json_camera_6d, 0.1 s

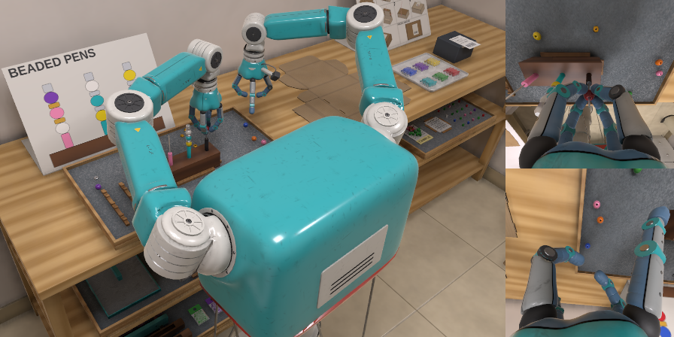R -3 -214 1465, -4 76 64, -100 -3 -3, 24, tips 0 -19 111, 92 0 112, 0 19 111, -90 0 114. L -125 -111 1331, -4 76 65, 13 -64 76, 12, tips 0 12 124, 13 0 123, 0 -13 123, -12 0 123. Base. Camera 930, 6 -76 -65
{"right": {"position": [-0.003, -0.214, 1.465], "rotation": [0.000, 0.644, -0.765, -0.999, -0.032, -0.027], "gripper": 0.024, "thumb": [0.000, -0.019, 0.111], "index": [0.092, 0.000, 0.112], "middle": [0.000, 0.019, 0.111], "ring": [-0.090, 0.000, 0.114]}, "left": {"position": [-0.125, -0.111, 1.331], "rotation": [-0.990, -0.115, 0.076, 0.133, -0.639, 0.758], "gripper": 0.012, "thumb": [0.000, 0.012, 0.124], "index": [0.013, 0.000, 0.123], "middle": [0.000, -0.013, 0.123], "ring": [-0.012, 0.000, 0.123]}, "base": [0.000, 0.000, 0.000]}

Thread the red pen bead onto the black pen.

{"right": {"position": [-0.003, -0.214, 1.465], "rotation": [0.000, 0.644, -0.765, -0.999, -0.032, -0.027], "gripper": 0.024, "thumb": [0.000, -0.019, 0.111], "index": [0.096, 0.000, 0.108], "middle": [0.000, 0.018, 0.111], "ring": [-0.094, 0.000, 0.110]}, "left": {"position": [-0.125, -0.107, 1.335], "rotation": [-0.990, -0.116, 0.077, 0.133, -0.639, 0.758], "gripper": 0.000, "thumb": [0.000, 0.008, 0.122], "index": [0.008, 0.000, 0.120], "middle": [0.001, -0.006, 0.119], "ring": [-0.006, 0.000, 0.121]}, "base": [0.000, 0.000, 0.000]}
